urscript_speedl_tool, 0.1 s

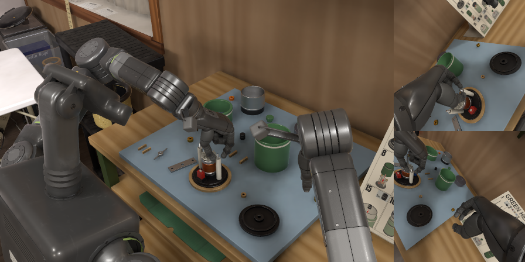R 188 561 586, -1 100 0, 33 0 94, 14, tips 15 32 124, 24 61 126, 6 61 125, -10 40 66, -21 39 59. L 16 630 764, 0 100 0, -96 0 -29, 5, tips 16 -32 124, 16 -60 125, 6 -45 63, -10 -43 56, -22 -41 51. Base. Camera 745, -4 59 81, 100 6 0

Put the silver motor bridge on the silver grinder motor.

speedl(in_tool([0.000, 0.000, 0.000, 0.00, 0.00, 0.00]), a=5) # right
rq_move(217) # right
set_thumb([0.000, 0.000, 0.000]) # right
set_index([0.000, 0.000, 0.000]) # right
set_middle([0.000, 0.000, 0.000]) # right
set_ring([0.000, 0.000, 0.000]) # right
set_little([0.000, 0.000, 0.000]) # right
speedl(in_tool([0.001, 0.005, -0.067, 0.00, 0.00, 0.00]), a=5) # left
rq_move(239) # left
set_thumb([0.000, 0.000, 0.000]) # left
set_index([0.000, 0.000, 0.000]) # left
set_middle([0.001, 0.005, 0.031]) # left
set_ring([0.001, 0.017, 0.021]) # left
set_little([-0.007, 0.005, 0.017]) # left
set_base([0.000, 0.000, 0.00])
